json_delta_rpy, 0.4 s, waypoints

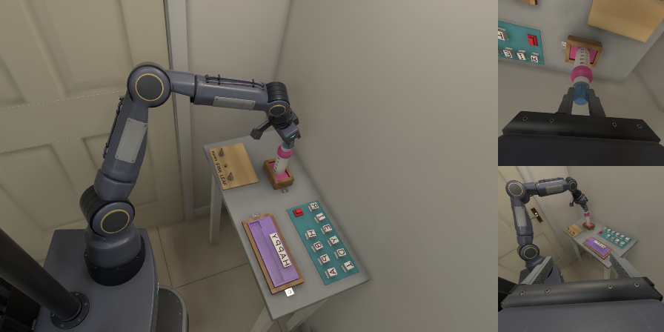R 344 -179 395, 21 86 -46, 94 -31 -14, 110. L 571 436 195, 37 17 -91, -41 91 0, 26. Base. Camera 307 -240 944, 14 60 -79, 99 -8 11

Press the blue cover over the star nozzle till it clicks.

{"right": {"position": {"x": -0.6, "y": -0.7, "z": -0.1}}, "left": {"position": {"x": -0.3, "y": 0.6, "z": -4.6}, "rotation": {"roll": -0.1, "pitch": 0.4, "yaw": 0.4}, "grip": 0.38}, "base": {"forward": 0.6, "left": -0.1, "turn_left": -0.1}}
